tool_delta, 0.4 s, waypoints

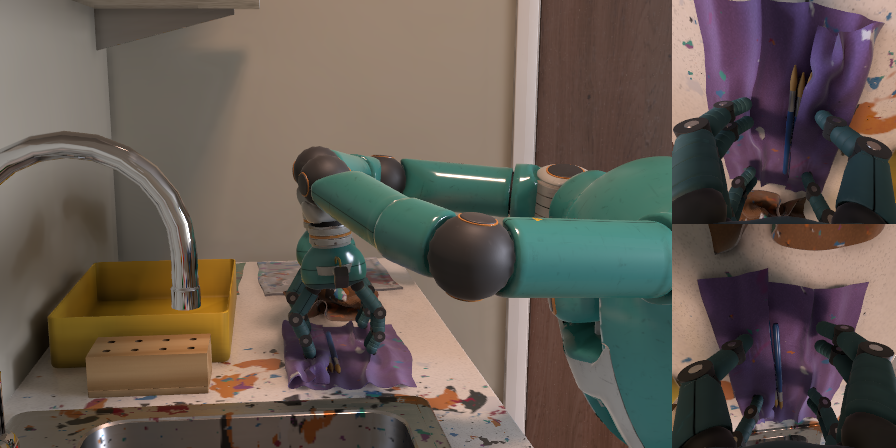R -7 383 1231, 9 100 1, 99 -9 12, 70, tips 0 -44 146, 12 43 146, -12 43 147. L 3 384 1122, 8 100 1, -99 8 -11, 70, tips 0 44 145, 12 -43 146, -12 -43 146. Base. Camera 412, 0 18 98, 100 1 0

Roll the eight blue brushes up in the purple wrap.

R500500500500500500501t500499500i500500500m500500500 L500500500500500500501t500500500i500500500m500499500 B500500500
